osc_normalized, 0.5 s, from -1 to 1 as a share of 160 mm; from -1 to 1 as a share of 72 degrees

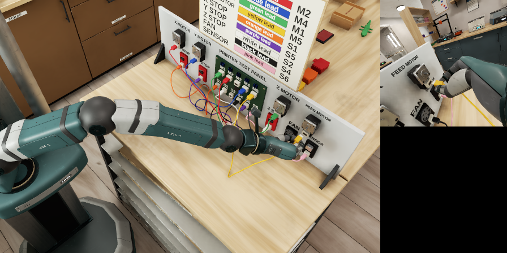R 593 680 156, 0 89 -46, 100 0 0, 3, tips 16 33 124, 16 58 125, 7 45 63. Base. Camera 817 26 1009, -45 42 -78, 69 73 -1

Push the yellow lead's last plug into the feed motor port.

[0.000, 0.050, -0.002, 0.001, 0.003, 0.007, 1.00, 0.000, 0.000, 0.000, 0.000, 0.000, 0.000, 0.000, 0.000, 0.000, 0.000, 0.000, 0.000]
